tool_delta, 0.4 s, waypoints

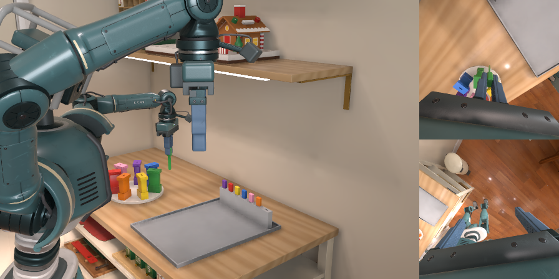R -18 197 703, 0 100 0, 1 0 -100, 110. L -164 532 1640, 0 100 0, -30 0 -95, 11. Base. Camera 737, 0 28 96, 100 1 0

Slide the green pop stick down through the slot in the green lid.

R500500500 L422477506501500485489 B500500500
